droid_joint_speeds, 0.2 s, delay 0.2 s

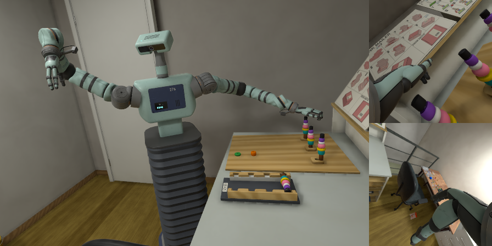R joints 40 126 -9 101 149 -92 43, 338 -420 514, 0 0 -100, 100 0 0, 81, tips 13 -10 103, 18 89 104, 3 90 105. L joints -46 62 31 93 25 -24 67, 238 752 122, 35 33 -88, -63 -61 -48, 0, tips 54 -81 67, 20 -68 88, 4 -71 93. Torso joints 399. Base. Camera 1279 -111 565, -95 15 -29, 19 97 -13

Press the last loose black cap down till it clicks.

[0.00, 0.00, 0.00, 0.00, 0.00, 0.00, 0.00, 0.00, 0.000, 0.000, 0.000, 0.000, 0.000, 0.000, 0.000, 0.000, 0.000, 0.13, -0.09, -0.09, -0.08, -0.10, 0.05, -0.05, 1.00, 0.000, 0.000, 0.000, 0.000, 0.000, 0.000, 0.000, 0.000, 0.000, 0.000, 0.000, 0.000, 0.00]
